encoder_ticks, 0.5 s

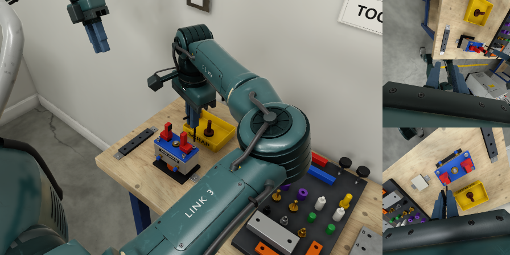R joints 107 12 -102 77 -73 86 81, 501 -17 184, 1 -1 -100, 31 95 0, 4. L joints 109 55 -95 77 -56 97 -154, 492 287 268, -9 -43 -90, 1 -90 43, 25. Torso joints 399. Base. Camera 57 -368 707, 56 45 -69, 64 -77 2
3264,2185,888,2929,1220,3023,2970,4,3293,2674,962,2929,1416,3148,301,25,399,0,0,2048

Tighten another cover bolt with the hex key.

3228,2143,942,2854,1191,3062,2239,0,3293,2674,962,2929,1416,3148,301,25,399,0,0,2048
